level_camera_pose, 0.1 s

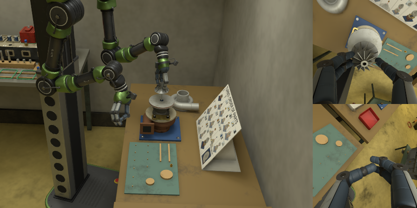R -115 905 1275, 1 76 -65, -64 -49 -59, 0, tips 0 15 130, 12 20 144, -12 20 143. L 67 898 1634, 0 100 0, 33 0 -94, 48, tips 0 33 145, 12 -32 146, -12 -33 147. Base. Camera 1184, 2 53 85, 100 -4 0
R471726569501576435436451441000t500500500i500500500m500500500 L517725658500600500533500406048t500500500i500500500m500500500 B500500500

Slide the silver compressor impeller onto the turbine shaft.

Ri500499500m500499499 L518725659501600500534499406033t500490498i500508499m500510498
